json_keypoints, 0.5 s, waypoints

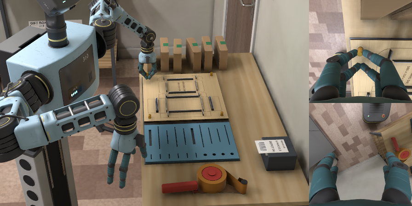R 437 -254 1168, 0 0 -100, 0 100 0, 112, tips 19 -66 131, 19 66 131, -19 66 131, -19 -66 131. L 28 672 843, 0 0 -100, 88 47 0, 7, tips 19 10 131, 19 -13 131, -19 -5 130, -19 6 130. Base. Camera 937 -1082 2056, -37 73 -57, 90 44 -2
{"right": {"points": [437.6, -253.7, 1288.3, 437.4, -319.6, 1168.3, 437.3, -187.9, 1168.3], "thumb": [18.6, -65.8, 131.2], "index": [18.6, 65.7, 131.2], "middle": [-18.6, 65.7, 131.2], "ring": [-18.6, -65.7, 131.2]}, "left": {"points": [28.4, 672.6, 963.3, 39.7, 678.7, 843.3, 16.3, 666.2, 843.4], "thumb": [18.6, 10.0, 130.7], "index": [18.6, -12.7, 131.1], "middle": [-18.6, -5.1, 130.2], "ring": [-18.6, 6.2, 130.0]}, "base": [0.0, 0.0, 0.000]}

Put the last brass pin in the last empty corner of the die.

{"right": {"points": [437.4, -254.1, 1288.4, 437.2, -319.9, 1168.4, 437.2, -188.2, 1168.4]}, "left": {"points": [28.1, 672.3, 956.6, 36.6, 677.0, 836.6, 18.9, 667.6, 836.6], "thumb": [18.6, 0.9, 127.4], "index": [18.6, 4.3, 123.1], "middle": [-18.6, 7.1, 124.0], "ring": [-18.6, -5.7, 123.9]}, "base": [-0.1, 0.4, 0.000]}
